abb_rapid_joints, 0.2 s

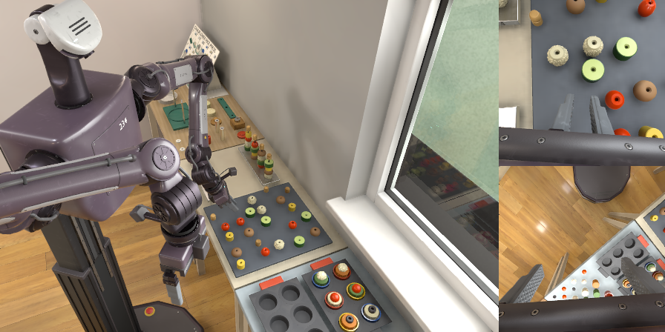R joints -25 136 44 125 -70 38 160, 389 -213 478, 0 0 -100, 0 100 0, 110. L joints 44 75 -122 111 17 -49 -67, 289 376 57, 44 24 -87, 48 -88 0, 22. Torso joints 932. Base. Camera 636 -639 1166, -21 73 -65, 96 27 0
T_ROB_R: MoveAbsJ [-24.6,136.5,43.6,125.2,-69.7,37.8,159.7], vmax, fine, tool0;
T_ROB_R: g_MoveTo 110.0;
T_ROB_L: MoveAbsJ [44.2,75.1,-121.8,111.4,17.4,-48.8,-66.7], vmax, fine, tool0;
T_ROB_L: g_MoveTo 22.2;
Set_torso [931.5];
Set_base [0.0,0.0,0.0];

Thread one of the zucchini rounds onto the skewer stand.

T_ROB_R: MoveAbsJ [-24.7,136.6,43.5,125.0,-69.7,37.8,159.6], vmax, fine, tool0;
T_ROB_L: MoveAbsJ [46.2,75.9,-115.3,112.6,3.0,-52.5,-53.7], vmax, fine, tool0;
T_ROB_L: g_MoveTo 50.0;
Set_base [0.0,-0.1,0.0];
